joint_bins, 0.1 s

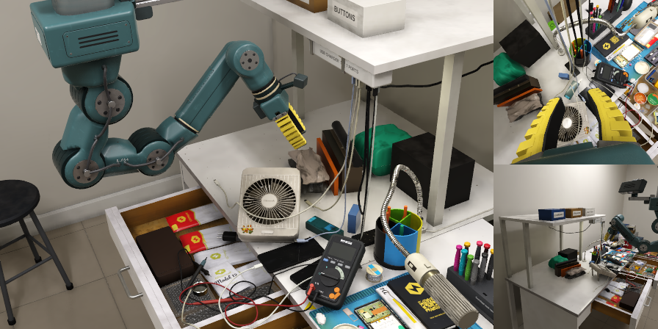R joints -4 -29 95 66 -16 -106 24, 415 -88 318, 44 -23 -87, -47 -88 0, 43. Torso joints 304. Base. Camera -192 -1179 1006, 34 79 -52, 90 -43 -6

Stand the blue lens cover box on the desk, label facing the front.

128 128 128 128 128 128 128 116 121 128 128 128
